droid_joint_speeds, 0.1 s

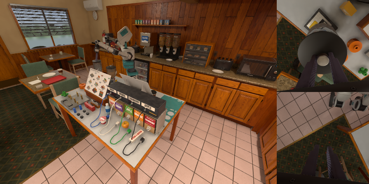R joints 139 54 -106 104 -57 107 -130, 377 -272 397, 0 0 -100, 0 100 0, 22. L joints 118 36 -91 71 -81 101 -146, 573 258 398, 23 0 -97, 1 100 0, 31. Torso joints 389. Base. Camera 384 2155 900, -21 -83 -52, -97 24 1

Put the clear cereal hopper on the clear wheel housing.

[0.00, 0.00, 0.00, 0.00, 0.00, 0.00, 0.00, 0.83, -0.03, 0.04, 0.00, 0.06, -0.02, -0.03, 0.01, 0.84, 0.000, 0.000, 0.000, 0.00]
